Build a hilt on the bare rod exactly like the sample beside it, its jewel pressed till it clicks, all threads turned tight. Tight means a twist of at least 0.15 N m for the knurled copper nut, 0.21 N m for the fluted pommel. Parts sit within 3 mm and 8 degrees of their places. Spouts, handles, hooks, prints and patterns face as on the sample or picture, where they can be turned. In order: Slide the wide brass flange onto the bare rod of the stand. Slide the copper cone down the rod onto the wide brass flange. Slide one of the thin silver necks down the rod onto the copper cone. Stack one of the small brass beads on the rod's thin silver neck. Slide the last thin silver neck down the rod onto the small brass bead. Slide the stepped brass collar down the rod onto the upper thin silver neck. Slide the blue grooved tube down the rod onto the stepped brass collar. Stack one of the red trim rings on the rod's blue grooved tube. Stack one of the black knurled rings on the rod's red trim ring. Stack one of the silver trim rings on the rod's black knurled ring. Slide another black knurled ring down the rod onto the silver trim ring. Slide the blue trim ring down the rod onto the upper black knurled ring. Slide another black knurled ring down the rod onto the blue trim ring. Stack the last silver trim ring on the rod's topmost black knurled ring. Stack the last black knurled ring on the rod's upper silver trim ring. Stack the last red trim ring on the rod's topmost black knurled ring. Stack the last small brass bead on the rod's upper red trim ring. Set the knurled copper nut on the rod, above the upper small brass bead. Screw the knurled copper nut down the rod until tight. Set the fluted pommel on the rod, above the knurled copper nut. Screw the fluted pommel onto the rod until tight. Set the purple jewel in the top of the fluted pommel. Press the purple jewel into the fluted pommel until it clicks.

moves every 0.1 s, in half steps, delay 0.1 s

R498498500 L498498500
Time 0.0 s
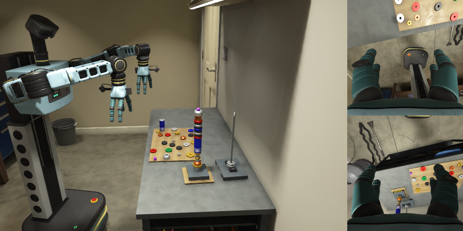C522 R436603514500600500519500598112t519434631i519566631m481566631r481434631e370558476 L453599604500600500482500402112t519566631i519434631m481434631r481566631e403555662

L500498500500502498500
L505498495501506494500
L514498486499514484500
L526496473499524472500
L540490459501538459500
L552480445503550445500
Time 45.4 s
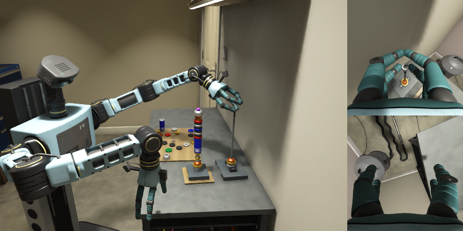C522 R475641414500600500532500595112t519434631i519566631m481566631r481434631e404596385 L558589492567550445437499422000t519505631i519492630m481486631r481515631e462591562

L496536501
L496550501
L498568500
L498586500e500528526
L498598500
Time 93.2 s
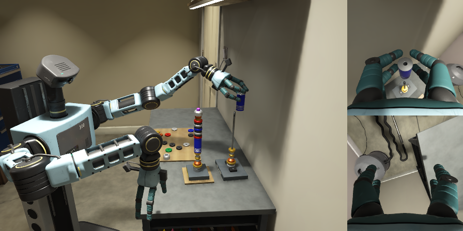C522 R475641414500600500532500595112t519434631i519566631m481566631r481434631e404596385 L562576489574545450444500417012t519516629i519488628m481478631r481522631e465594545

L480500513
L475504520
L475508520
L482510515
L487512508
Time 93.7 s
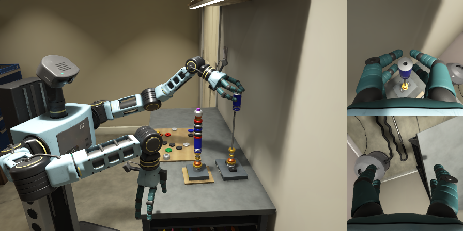C522 R475641414500600500532500595112t519434631i519566631m481566631r481434631e404596385 L559576492574545450444500417012t519516629i519488628m481478631r481522631e465598550

L492514503
L494516503
L496522501
L496530501
L498544500
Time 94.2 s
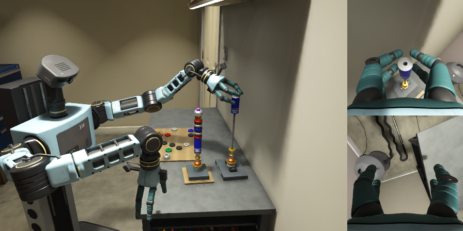C522 R475641414500600500532500595112t519434631i519566631m481566631r481434631e404596385 L558580493574545450444500417012t519516629i519488628m481478631r481522631e466601553

L498560500
L498576500
L498590500
L498598500
L498602500e494564525
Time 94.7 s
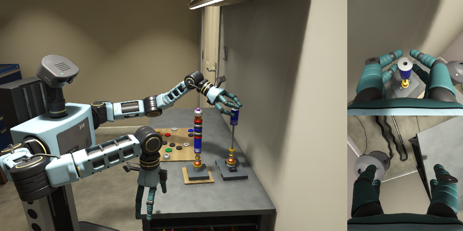C522 R475641414500600500532500595112t519434631i519566631m481566631r481434631e404596385 L558595493574545450444500417012t519516629i519488628m481478631r481522631e466611559

L498602500e491564522
L498600500
L498590498
L498576498
L498554500
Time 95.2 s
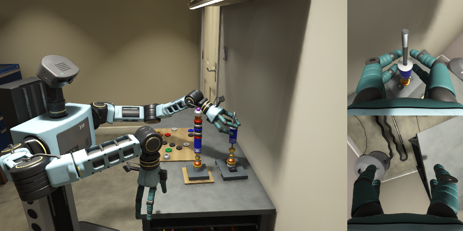C522 R475641414500600500532500595112t519434631i519566631m481566631r481434631e404596385 L558616493574545450444500417012t519516629i519488628m481479631r481522631e464623564

L498536500
hold
hold
hold
hold
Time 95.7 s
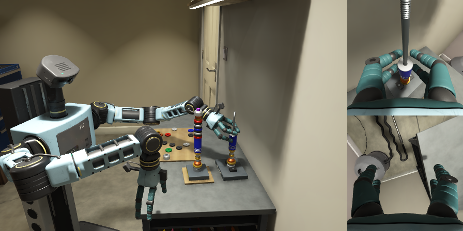C522 R475641414500600500532500595112t519434631i519566631m481566631r481434631e404596385 L558622493574545450444500417012t519516629i519488628m481479631r481522631e463627566

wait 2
Lt500501500i500498500m500507498r500493498
L498500498t500506502i500491502m500501500r500499500
Lt500511502i500485502m500494500r500505500
Lt500511501i500485502m500493500r500506500
Lm500493500r500507500
Lt500503500m500496500r500504500
Lr500501500
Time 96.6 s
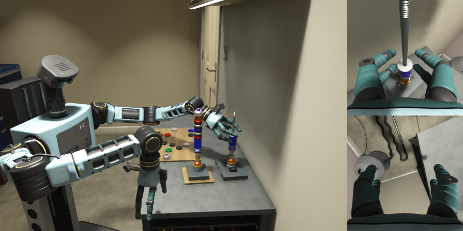C522 R475641414500600500532500595112t519434631i519566631m481566631r481434631e404596385 L558622492574545450444500417039t519528631i519473631m481472631r481528631e463627566

hold
hold
L485492510
L469484521
L442472540
L420466554498502500500
